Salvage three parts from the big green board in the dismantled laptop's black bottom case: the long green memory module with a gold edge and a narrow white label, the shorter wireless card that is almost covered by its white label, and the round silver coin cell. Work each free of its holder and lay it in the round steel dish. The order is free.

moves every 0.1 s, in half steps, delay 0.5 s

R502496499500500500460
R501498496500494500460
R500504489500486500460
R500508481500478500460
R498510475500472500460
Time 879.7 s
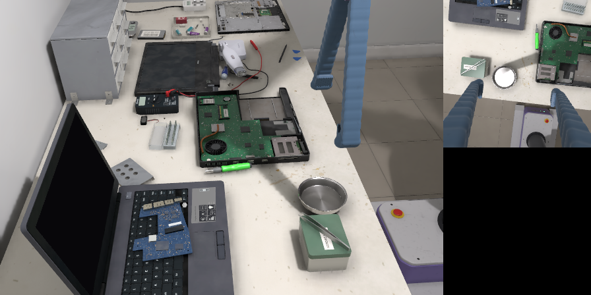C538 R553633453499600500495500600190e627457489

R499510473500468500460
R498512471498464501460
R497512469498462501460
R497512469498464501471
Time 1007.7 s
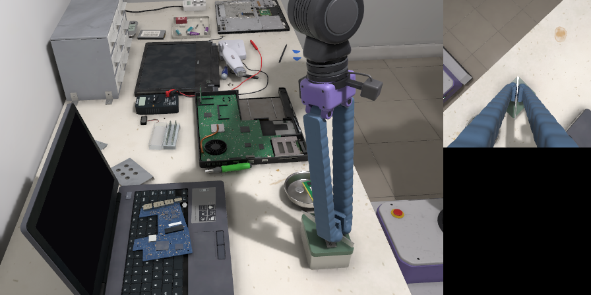C538 R548664401515598484425500434002e604494464

R502496499
hold
hold
hold
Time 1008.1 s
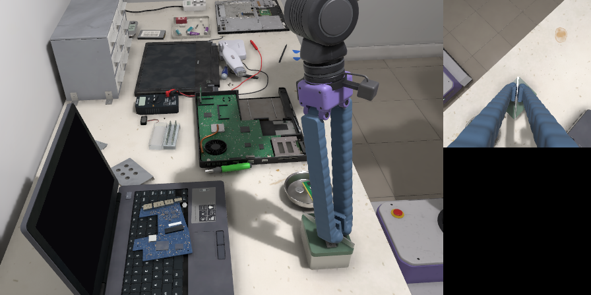C538 R549665401515597483425500434002e604495464

hold
R501476502
R498458507500500500504
R487452530501502502500
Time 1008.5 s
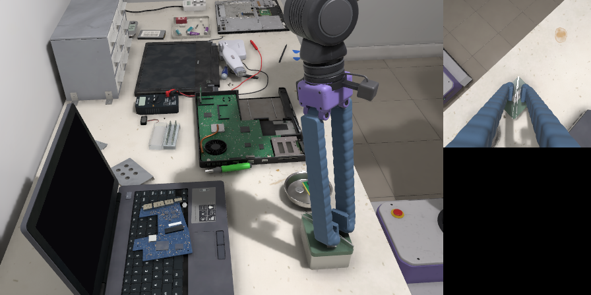C538 R549665401515597483425500434020e604495464

R475464556503504501500
R464476577503510501500
R457488588504516501500
R456496590506516500500
R456498590507514502500
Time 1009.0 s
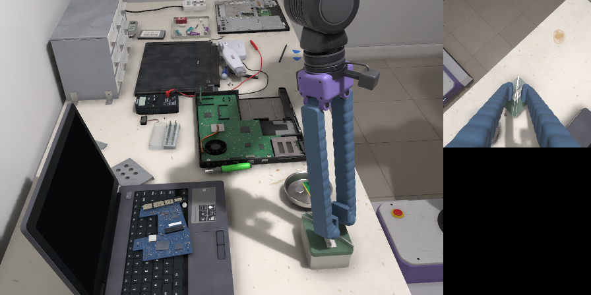C538 R547659404514598483425500434024e605490466

R454498593508514504500
R455496595508514504500
R454498593507512502500
R454498591507512502500
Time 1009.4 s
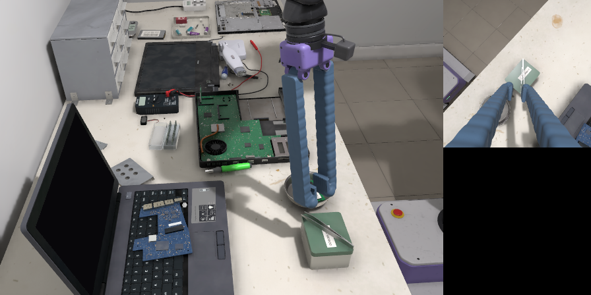C538 R538656422512598484419501442024e602487477

R454498593508512504500
R456496592508514504500
R456496590505514502500
R456498592505512502500
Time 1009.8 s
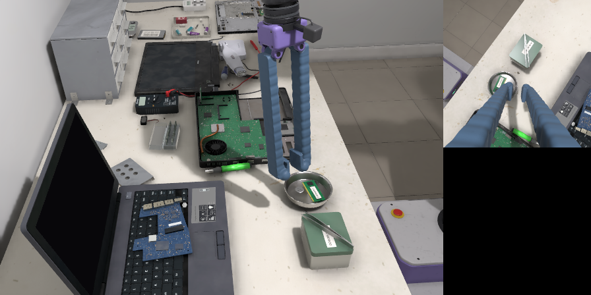C538 R528656442510599486413502451024e598487487

R455498595508512504500
R456498592508514504500
R454498591508514504500
R454498593508514504500
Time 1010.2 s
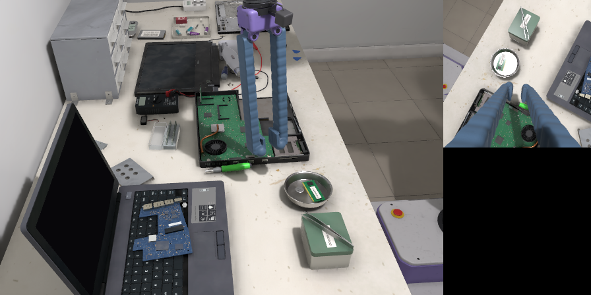C538 R517656462507599488408502460024e594488498

R454498593508514504500
R456498592508512504500
R454498591506512504500
R454498593506514504500
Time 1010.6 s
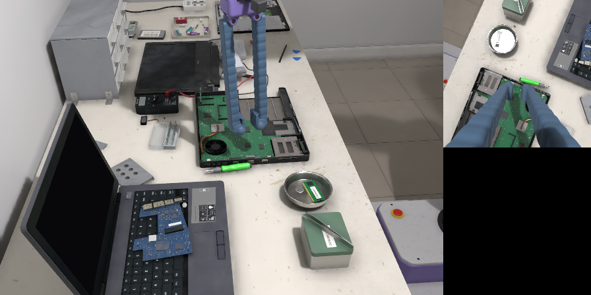C538 R507656483505600491405502469024e590490508

R455496595508514504500
R456498590508514504500
R454500591508514504500
R456502592506514504500
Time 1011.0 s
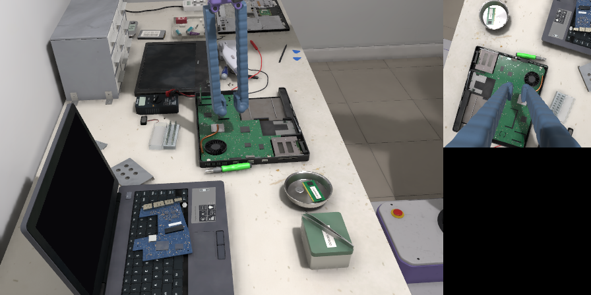C538 R497657503503600494402502479024e585495518

R461510582505510502500
R465516570
R474518552
R482516538
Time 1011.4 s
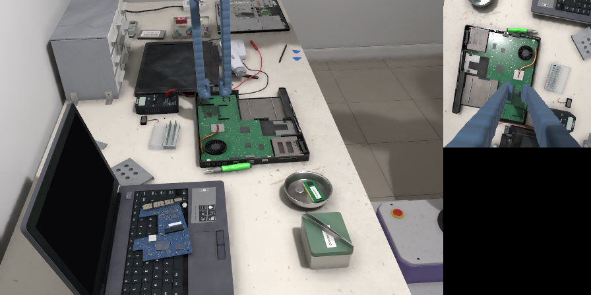C538 R486657524501600498401501490024e581501527

R491506518
R499500504
hold
hold
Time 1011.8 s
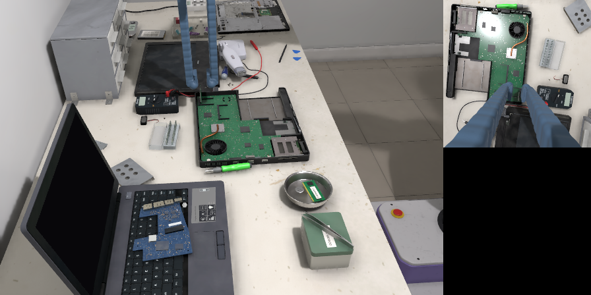C538 R479661539501600499400501494024e576511535

R504512501
R504526501
R504530501
R503524501
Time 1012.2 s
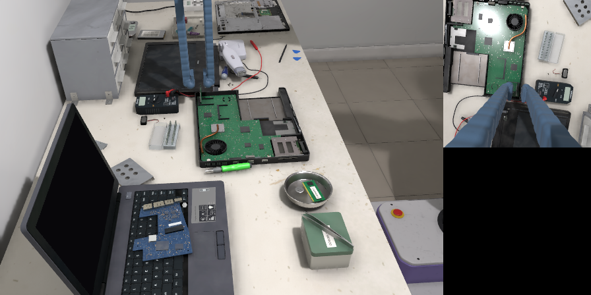C538 R477662542500600500400500494024e576513536

R502512499
hold
hold
hold
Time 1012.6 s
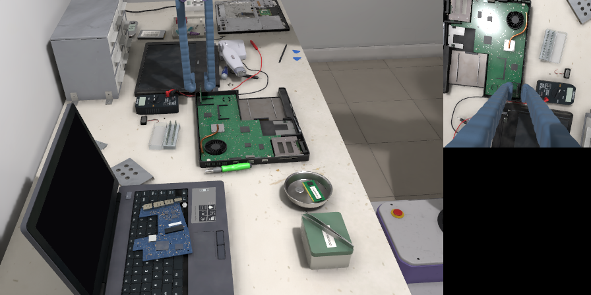C538 R478667542500600500400501494024e575515536

R501496502500500500476
hold
hold
hold
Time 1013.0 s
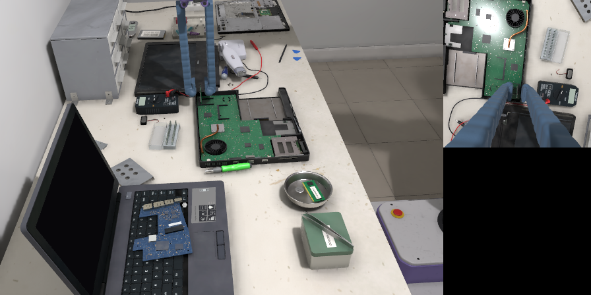C538 R478669542500600500400500494024e575515536

hold
hold
R502478499
R503458497
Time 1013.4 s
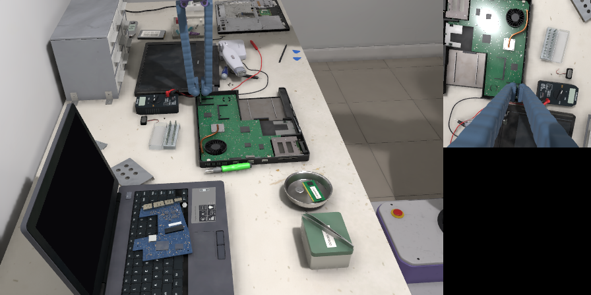C538 R478669542500600500400500494002e575516536

R514444480
R523446464500504500500
R531462455500516500500
R534480452499528498500
R540494439499534498500
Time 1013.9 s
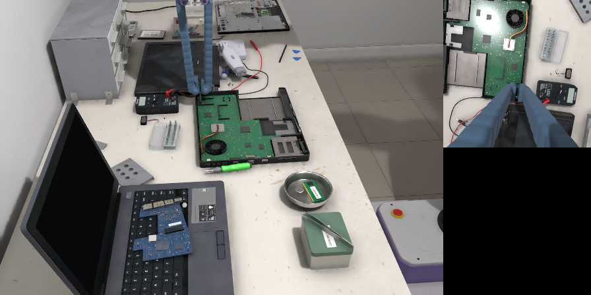C538 R478665542500600500400500494002e576513536

R547494424499536498500
R553492417499536498500
R556492419499534498500
R556496419499534496500
